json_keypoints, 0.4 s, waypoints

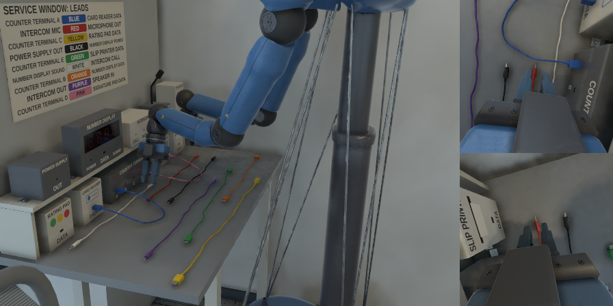R 499 -381 73, -5 -42 -90, -99 10 0, 22. L 520 62 72, 3 42 -91, 100 -6 0, 22. Base. Camera -77 1392 655, 22 -92 -32, -97 -24 1
{"right": {"points": [505.0, -329.8, 181.2, 520.2, -382.7, 72.6, 478.7, -378.5, 72.8]}, "left": {"points": [516.8, 11.7, 180.4, 540.9, 60.9, 71.7, 499.2, 63.6, 71.7]}, "base": [0.0, 0.0, 0.000]}

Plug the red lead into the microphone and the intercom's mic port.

{"right": {"points": [503.9, -329.2, 124.4, 521.2, -381.5, 15.8, 479.5, -379.1, 16.0]}, "left": {"points": [516.7, 12.2, 124.3, 539.9, 61.5, 15.4, 498.1, 63.3, 15.3]}, "base": [0.1, 0.0, 0.000]}
